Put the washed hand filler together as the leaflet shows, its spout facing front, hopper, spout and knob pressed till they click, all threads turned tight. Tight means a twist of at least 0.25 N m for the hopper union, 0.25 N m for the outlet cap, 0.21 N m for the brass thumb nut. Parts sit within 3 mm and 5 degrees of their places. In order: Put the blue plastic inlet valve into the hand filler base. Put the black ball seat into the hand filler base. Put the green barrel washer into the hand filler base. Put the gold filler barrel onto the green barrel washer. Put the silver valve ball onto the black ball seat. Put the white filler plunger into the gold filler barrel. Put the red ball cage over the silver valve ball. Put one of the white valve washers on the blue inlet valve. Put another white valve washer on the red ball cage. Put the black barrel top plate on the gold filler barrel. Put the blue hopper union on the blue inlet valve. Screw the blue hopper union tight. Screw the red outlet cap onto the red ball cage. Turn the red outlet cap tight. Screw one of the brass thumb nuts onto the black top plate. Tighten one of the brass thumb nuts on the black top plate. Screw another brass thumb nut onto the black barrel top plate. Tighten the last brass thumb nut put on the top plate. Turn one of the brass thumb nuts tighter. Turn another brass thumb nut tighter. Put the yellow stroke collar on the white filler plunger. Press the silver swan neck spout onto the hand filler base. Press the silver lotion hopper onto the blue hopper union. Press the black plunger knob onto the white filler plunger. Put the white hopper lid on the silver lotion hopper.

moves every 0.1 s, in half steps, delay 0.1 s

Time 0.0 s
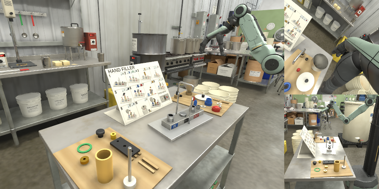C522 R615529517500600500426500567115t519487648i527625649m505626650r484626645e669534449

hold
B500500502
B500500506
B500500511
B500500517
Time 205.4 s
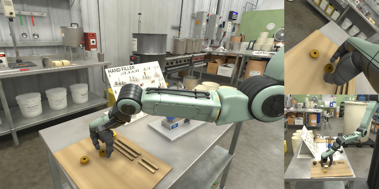C522 R469604370500600500424500565025t520527649i520588650m508553590r487548580e580539345

Ri500496500
Rt500503500i500496500
Rt499504500i500495500
Rt499504500i500495500
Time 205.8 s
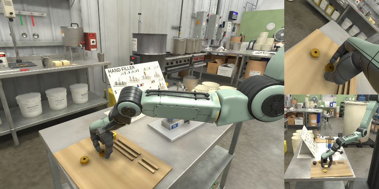C522 R469605370499600500424500565017t520532649i520583650m508553590r487548580e580539345

Rt500504500i501495500
Rt500499500i500495500
Rt500502499i500497499
R500502500t501507498i501494498m500499498r500500498
Rt501512497i501492497m500499496r500500496
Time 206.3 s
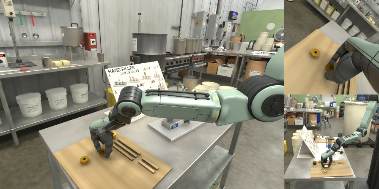C522 R469605370499600500424500565013t519533649i520578650m508553590r487548580e580539345

Ri501492498
Rm500500496r500500496
R500498500m500500496r500500497
R499482503i501491498m500500496r500500497
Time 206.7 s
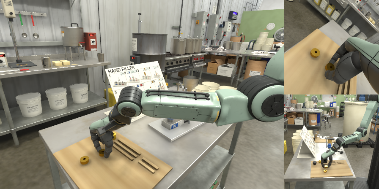C522 R469606370499600500424500565011t520535648i521578650m508552585r487548575e580539345

R500462507500498500500t501509498m500500496r500501497
R503446521500496500500
R506438538500492500500m500500496r500501497
R512442563500486500500
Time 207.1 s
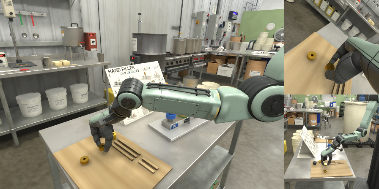C522 R469598372499600500423499564010t520536648i520578650m508552580r487549571e581540346

R518450582500482500500m500501497r500501497
R528458590499480498500
R533460592499478498500
R540464588500478500500m500501499r500501499
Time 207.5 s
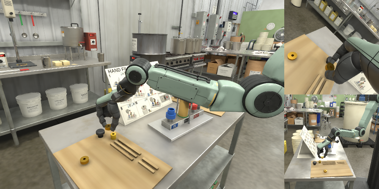C522 R473587388499600500415500553011t520536648i520578650m508553576r487550568e583540353

R546464585500480500500
R553466582500480500500
R559466579500478500500
R564466573500478500500
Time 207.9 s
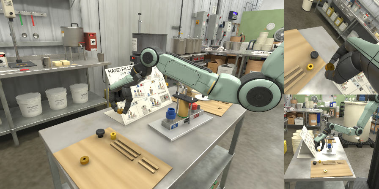C522 R483579407499600500408499539011t520536648i520578650m508554576r487551567e587541361

R569466569500480500500
R574466563499480498500
R579466558499478498500
R581466554501480497500
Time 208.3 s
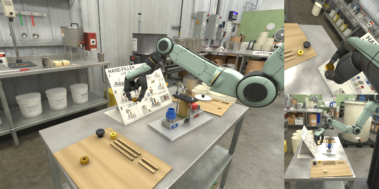C522 R498572423499600500403499523011t520536648i520578650m508554576r487551567e592541369

R583466551501480497500
R587466544499480498500
R591466539499480498500
R592466534499482498500
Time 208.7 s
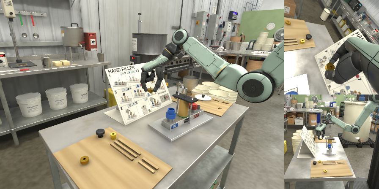C522 R516564434499600500400499507011t520536648i520578650m508554576r487551567e598540375

R593468531499482498500
R596474525498480497500
R594484521498482497500
R579510516498486497500
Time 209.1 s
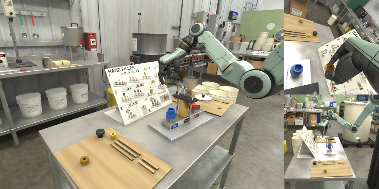C522 R537557441498600501400498492011t520536648i520578650m508554576r487551567e605540381

R558532508498488497500
R532542502
R512538500499498498500
R502522499
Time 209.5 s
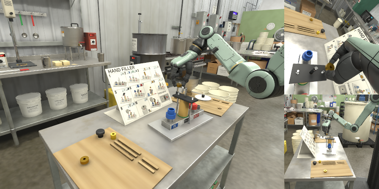C522 R551562443499600500401499483011t520536648i520578650m508554576r487551567e610541381

hold
R500500500
R500500500
hold
R499504498502500499500
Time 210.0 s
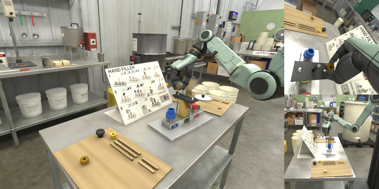C522 R551565443499600500401499483011t520536648i520578650m508554576r487551567e610541381

R501508497
R502508499
R500508500
R500508500
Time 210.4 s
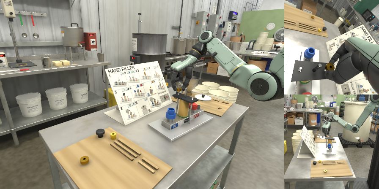C522 R551566443500600500401500483011t520536648i520578650m508554576r487551567e611541380

R500508500
R500508500
R500508500
R500508500
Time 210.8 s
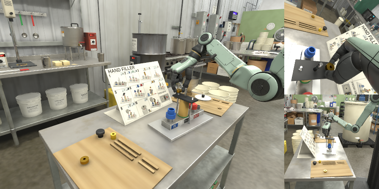C522 R551568443500600500401500483011t520536648i520578650m508554576r487551567e611542379

R500508500
hold
hold
hold
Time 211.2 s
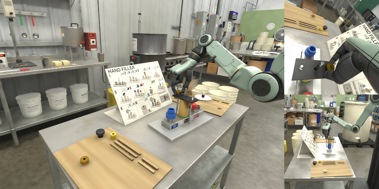C522 R551570443500600501401500483012t520535648i521578650m508554576r487551567e611542379

R500502500t500507498i501493498
Rt500502500i500498500
Rt500499500i500501500
R500500500503500501500
R501502497509500504500t500499500i500501500
R499502494517500506500t500499500i500501500
R499502494521500508500t500499500
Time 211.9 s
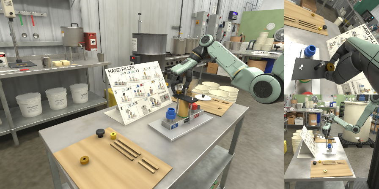C522 R551570443498600505401499483014t520533649i520579650m508554576r487551567e612543377

R498502489520498507500
R501502469512500505500
R503502459
R516500495
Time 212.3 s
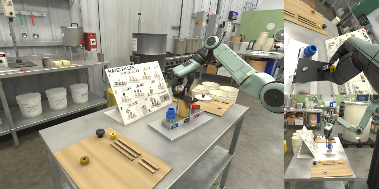C522 R551570439494598517402497483016t519532649i520580650m508554576r487551567e615546368

R524500541t500499500m500499506r500498505
R504500562i500501500m500499507r500499506
R478502557m500500507r500499506
R464502510i500494499m500499505r500499505
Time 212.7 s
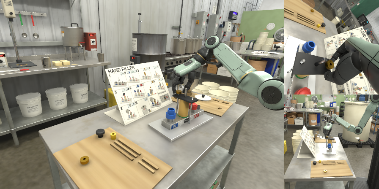C522 R552570446493598517402496482018t519532649i520584650m508553582r487550572e615545371

R465500456i500498500m500499504r500499504
R493496434m499499504r500499504
R524498442
R536500490t507511499
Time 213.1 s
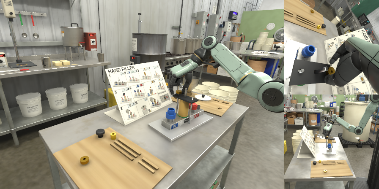C522 R549570439494598517402497483023t516525649i520581650m508552587r487549578e614546369

R533502543t503505499i499500500
R504502565t500501500m500501501r500500501
R475500556t499499500
R465500507m500500501
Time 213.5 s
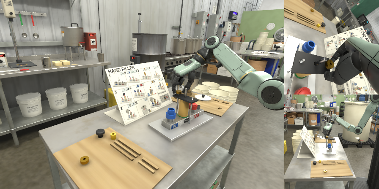C522 R552570446493598517402496482017t520532648i520584651m508552588r487548579e615545371

R468498454m500500501
R495498433i500499500
R523498445
R535500493t506510499
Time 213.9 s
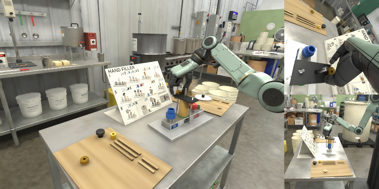C522 R549570439494598517402497483022t517525649i520581650m508552589r487548579e614546368

R533502543t502504500
R504502562t500501500
R475500556t500499500
R465500507t499499500i500494499
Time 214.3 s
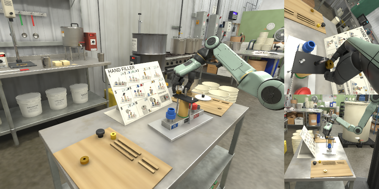C522 R552570446493598517402496482017t520532649i520584651m508552589r487548579e615545371

R466498455i500498499
R494498434i500500499
R524500442t505504500i500501500
R536500490t507510499
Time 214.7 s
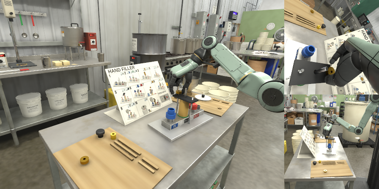C522 R549570439494598517402497483023t516525649i520581650m508552589r487548579e614546369

R533500543
R506502564t500501500
R475502556
R465500507i500494499
